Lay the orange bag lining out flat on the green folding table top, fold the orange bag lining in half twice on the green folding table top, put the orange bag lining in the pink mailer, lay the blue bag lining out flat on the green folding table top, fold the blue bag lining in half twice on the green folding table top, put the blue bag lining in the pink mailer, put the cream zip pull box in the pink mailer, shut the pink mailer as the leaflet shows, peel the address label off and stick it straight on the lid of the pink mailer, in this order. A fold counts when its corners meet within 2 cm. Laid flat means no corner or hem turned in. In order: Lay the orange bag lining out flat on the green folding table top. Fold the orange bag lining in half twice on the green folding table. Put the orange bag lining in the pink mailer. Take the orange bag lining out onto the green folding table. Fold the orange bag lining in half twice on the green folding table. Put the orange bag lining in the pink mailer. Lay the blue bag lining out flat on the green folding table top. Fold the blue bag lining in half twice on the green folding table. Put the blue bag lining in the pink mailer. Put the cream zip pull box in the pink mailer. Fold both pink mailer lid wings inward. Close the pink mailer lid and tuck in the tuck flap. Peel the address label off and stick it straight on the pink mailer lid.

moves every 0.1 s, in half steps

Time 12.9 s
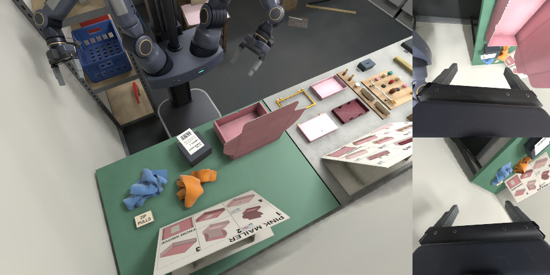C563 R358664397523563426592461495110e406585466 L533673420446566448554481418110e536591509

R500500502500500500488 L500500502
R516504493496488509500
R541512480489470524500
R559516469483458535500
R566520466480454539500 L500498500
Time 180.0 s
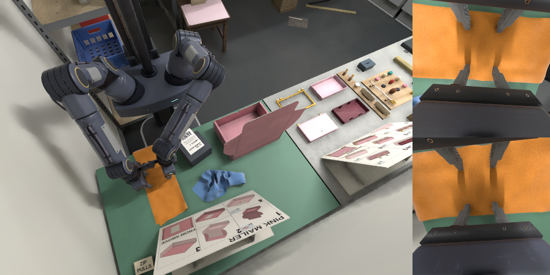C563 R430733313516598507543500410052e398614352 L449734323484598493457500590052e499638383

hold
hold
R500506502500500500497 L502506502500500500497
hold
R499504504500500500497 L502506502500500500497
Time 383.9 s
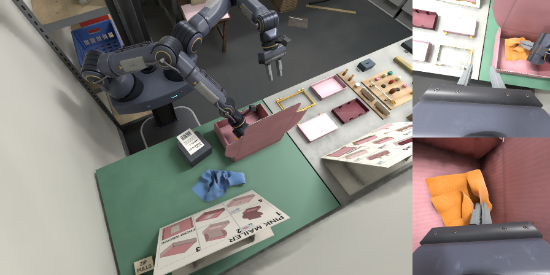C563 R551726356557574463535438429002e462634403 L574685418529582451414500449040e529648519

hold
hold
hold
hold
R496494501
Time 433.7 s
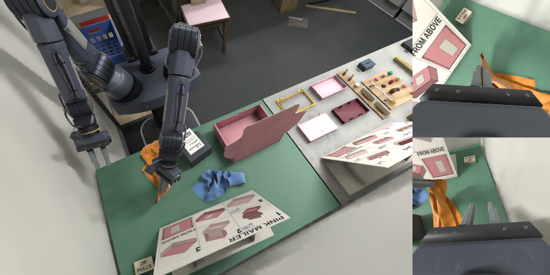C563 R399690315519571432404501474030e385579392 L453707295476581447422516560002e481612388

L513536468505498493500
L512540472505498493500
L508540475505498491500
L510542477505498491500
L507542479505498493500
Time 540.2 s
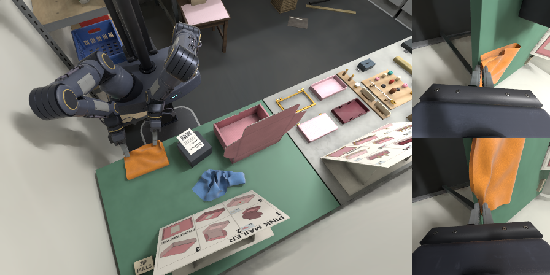C563 R401733343519578440534438429007e390620340 L432732358490573432535439429005e478625380

R499458494505500505500 L503458496507500505500
R499440492511500508495 L507440491511500506495
R501434490517500509500 L510434489515500506500
R504432488519500509500 L510434487517500509500
R507440491517500507500 L508442489517500509500
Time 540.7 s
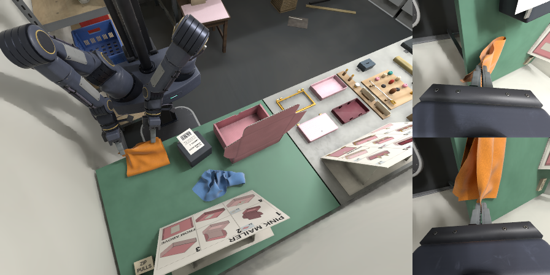C563 R401718340514586450538449423002e384592364 L433717355485580441538450422002e486608392

R507462495 L505462493511500506500
R504486501 L502484498504500503500
hold
hold
hold
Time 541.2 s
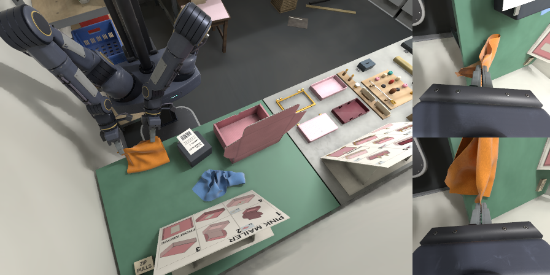C563 R402715339513587453539452421002e382586373 L434714354484581444539453421002e488603397

hold
R506512513502500500500 L509512509
R513524522 L516526515502498498500
R516532527502500502500 L522532515504498499500
R516532529 L522532515505498497500
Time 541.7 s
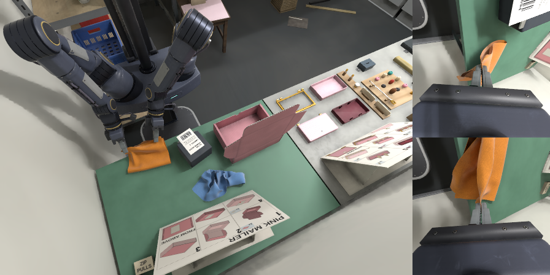C563 R404720343512588454539453421002e388590368 L437719356485582445539454420002e490606394

R514530530e533536454 L518532517
R510530530e528542452 L513532518501498496500
R506532527498500498500e530548448 L509532518499498496500
R502530525 L506530517496498497500
R500528524496500497500 L501530518496500497500
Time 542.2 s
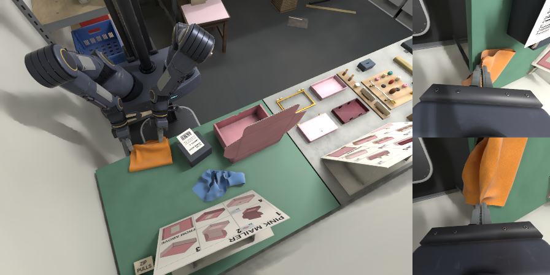C563 R406728350513587453538452421002e397601355 L440727360488582444539452421002e490614389

R497524520 L497526520
R492518513 L490520523498500500500
R489510508 L484514526498500502500
R487506506 L480512527499502504500
R487506504 L480514527
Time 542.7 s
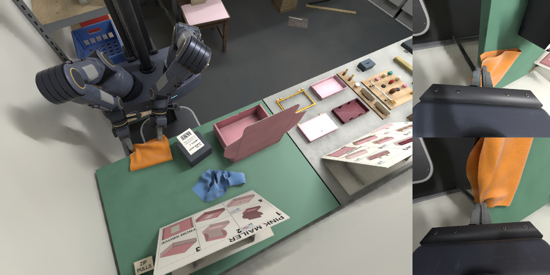C563 R404732352513587452538451422002e399610348 L436731365487581443539451422002e487620384

L485512520504502503500
R498500502
hold
hold
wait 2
R500494500502500502540 L502494500502500502540
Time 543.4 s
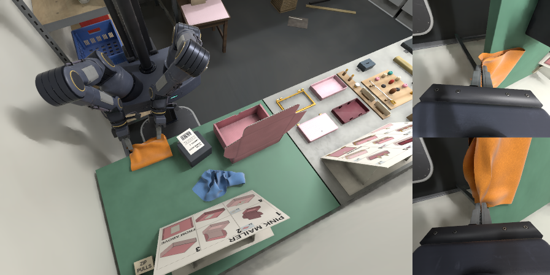C563 R403732352513587452538451422002e399611347 L435732367486581443539452422002e486622383

R502488498504500503540 L502488500504500503540
R503482496506500503540 L502484500506500503540
R502484498508500503540 L500484500506500503540
R502490498506500503540 L500488500504500503540
R500494500502500502540 L500494500502500502540
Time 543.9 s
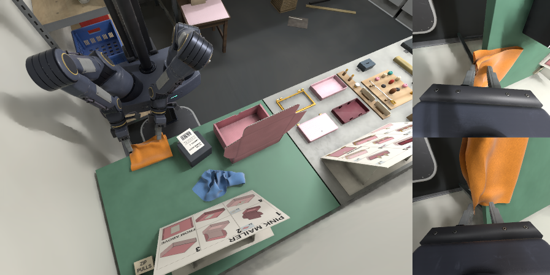C563 R404729351511589456539456420042e397602354 L435729366485583447540456420033e489618386

R500496500500500500540 L502496502502500500540
R500498502502500500538 L500496502502500500540
R500498502 L500496502502500500540
L500496500502500502528
hold
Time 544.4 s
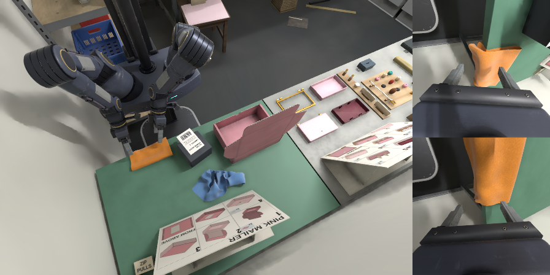C563 R404729351511590457540457419089e396601355 L435729366484584448541458419088e490616387

hold
hold
hold
hold
hold
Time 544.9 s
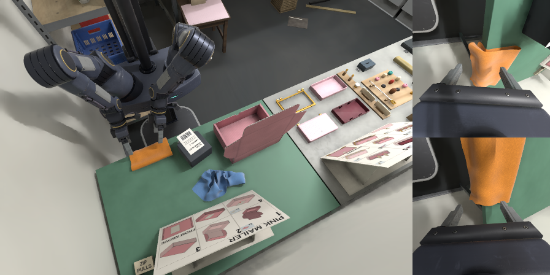C563 R404729351511590457540457419089e396601355 L435728366484584448541458419088e490616387

hold
hold
hold
hold
hold
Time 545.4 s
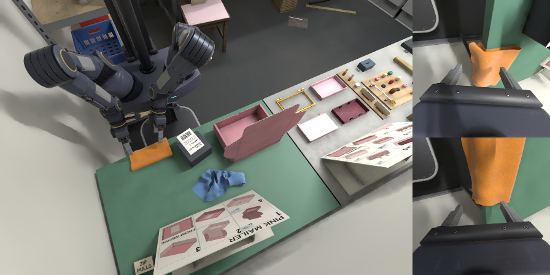C563 R404729351511590457540457419089e396601355 L435729366484584448541458419088e490616387

hold
hold
hold
hold
R505514497495498495520 L502514498495498493520
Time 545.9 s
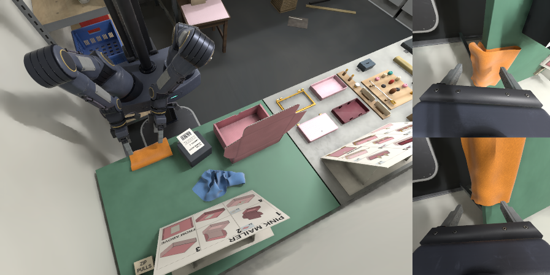C563 R404729351511590457540457419089e396601355 L435729366484584448541458419088e490616387

R509528491490496488500 L503528492490496486500
R512538488488494484500 L502536488486496484500
R512536486486496484500 L504534484484496483500
R515532482484498485500 L509532481484498487500
R516524476481498489500e496574459 L514526476483498489500
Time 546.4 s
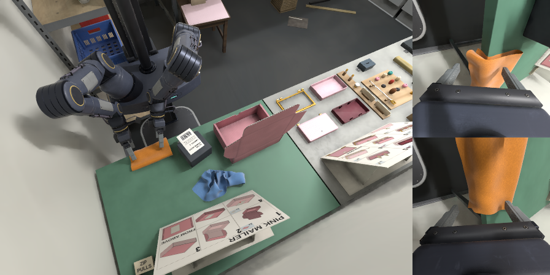C563 R406737347522583448536444426109e396621340 L436737362495579439537444426106e480626380

R516516474487498492500e497546477 L516516474487500494500
R514508474493500495500e501516494 L514508474492500497500
R514502476e503492505 L514502476496500499500
R513500478e501486508 L515500478
R508496487 L510498487
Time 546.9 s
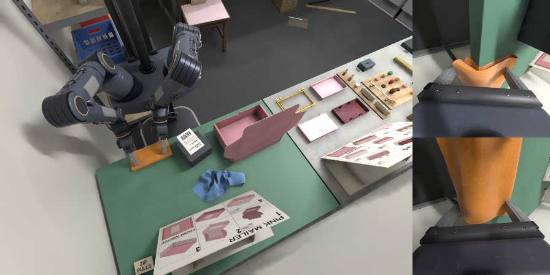C563 R410740340526578443534438430109e396625338 L440740355498575434535438429108e480630378

R505496495 L505498497
L500498502
L500498502
hold
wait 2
L498500502
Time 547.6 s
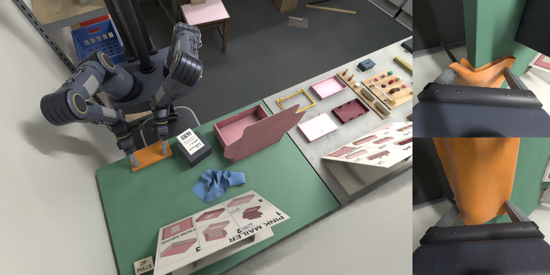C563 R411740339526578443534438430109e395624338 L441739354498575434535438429108e481630378

hold
hold
hold
R502504500492500497500 L502498498496500497500
R502506498487500494500 L503496496493500495500
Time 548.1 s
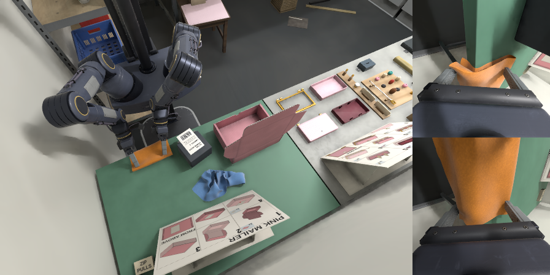C563 R411740339527576441533435432109e396626337 L441740354499574433534437430108e480630378

R502500498489500494500 L502492498492500497500
R500490500 L500486502494500497500
R497482506 L499482506
R496480512502500502500 L497482510500500500500
R496480512505500505500 L497484510
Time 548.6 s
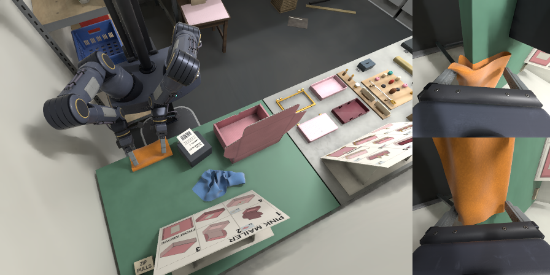C563 R410738340528574439533433433109e396627337 L440736355500572431534435432108e478628379

R497478508507500505500 L497482510502500502500
R497478508508500503500 L499480508
R499478506 L499480506504500501500
R499478504502500500500 L500480502
R500476502502500502500 L500480502502500502500
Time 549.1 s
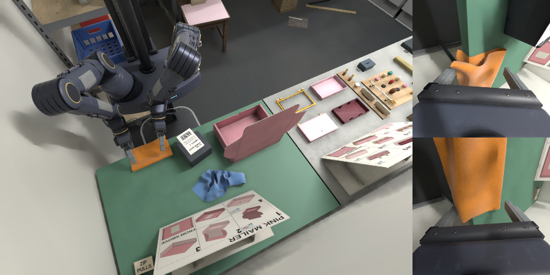C563 R410732341526577442534437430109e394617342 L440731356499574432534436431108e480623381

R502476500 L502480500502500502500
R502478498 L504480499
R503478496 L505478495502500500500
R503480494 L503480494502500500500
R505480491 L505482491
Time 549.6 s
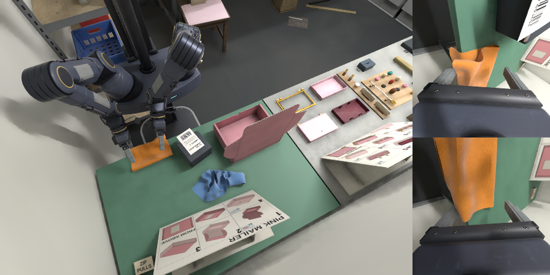C563 R410727340525578443534437430109e392608348 L440727354498575434535438430108e482617385

R508484489 L508486489
R505490493 L505490493
hold
L500498500
hold
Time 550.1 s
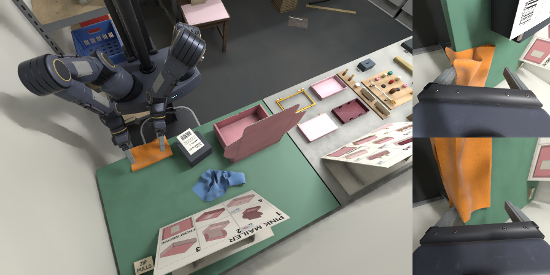C563 R411725338525578443534437430109e391605351 L441725353498575434535438430108e483615386

hold
hold
hold
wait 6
R494494515506500503500 L496494516506500503500
R488492526512500504500 L488492528511500506500
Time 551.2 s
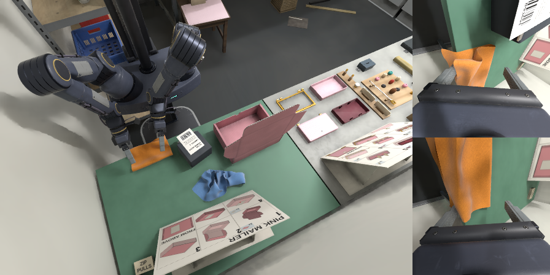C563 R411725339525579444535439429109e391604351 L441725353498576435535439429108e484615387

R485496534513500506500 L485496534513500508500
R485504534513500506500 L483506534513500508500
R485512532513500508500 L487512532513500506500
R485516530513500506500e499504496 L487514530511500506500
R490522525e503520480 L490522523508500503500
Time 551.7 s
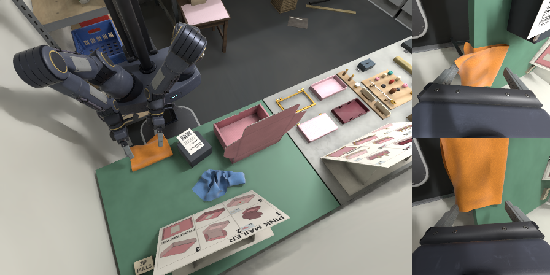C563 R407727347520586453538449423109e390601354 L437726361493582444539450422108e484613388

R496526516e509534469 L494526515
R499518506e510528477 L497520508
Re503510490
hold
hold
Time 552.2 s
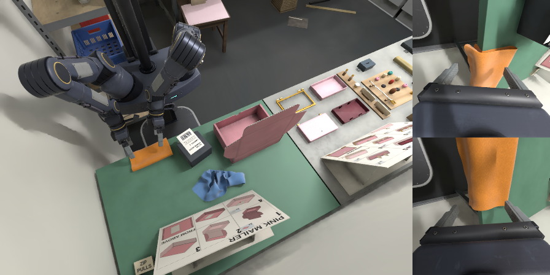C563 R406730348520587455538450422109e391606350 L436730363493583445539451422108e483617385

hold
hold
L502498500
R502498502500500502500
hold
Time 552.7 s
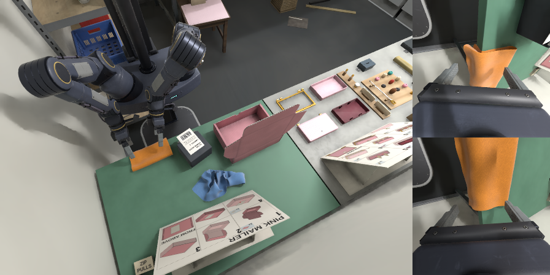C563 R406730348520587455538450422109e391605350 L436730363493583445539451422108e483617385

hold
hold
hold
R502512500 L502510500
R502524500498500498500 L502522500498500500500
R502530498 L502530498
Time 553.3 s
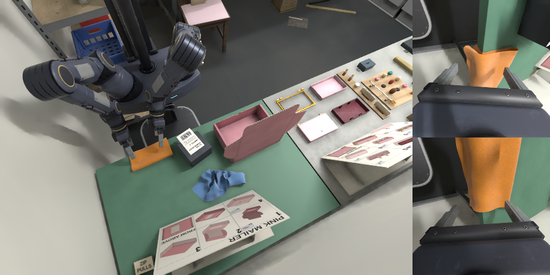C563 R406733348520587454538450422109e393609347 L437732363493583444539451422108e483619384

R503528496 L502530498498500500500
R505524493494500499500 L505524495496500497500
R508522489492500497500 L507520491492500497500
R508518485491500495500 L508514485490500497500
R509514483489500494500 L509512483489500494500
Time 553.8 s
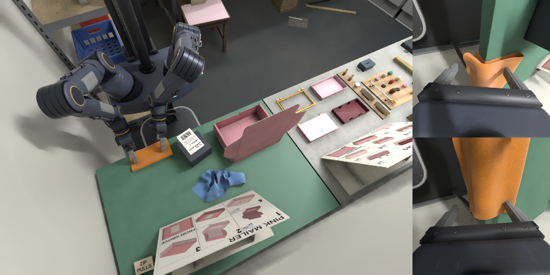C563 R408739345522584451537446424109e396620340 L438739360495580441538447424108e482627380

R508514487490500497500e501536482 L508514485
R507516493 L505516491494500497500
R505510491498500500500 L507510491
R508506487 L508506487
R511506481502500500500 L511504483
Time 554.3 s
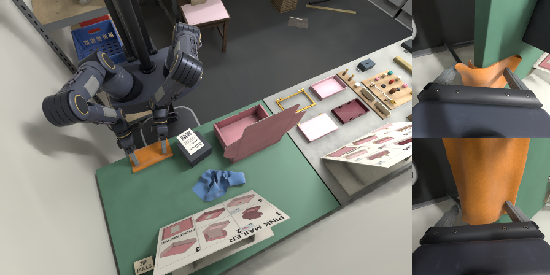C563 R410742342524580446536441428109e396625338 L439741356497577436536442427108e481631378

R511504483502500500500 L511502483
R506496489496500497500 L508494489496500497500
R503488496491500495500 L505488495491500495500
R500488500 L500488500490500497500
hold
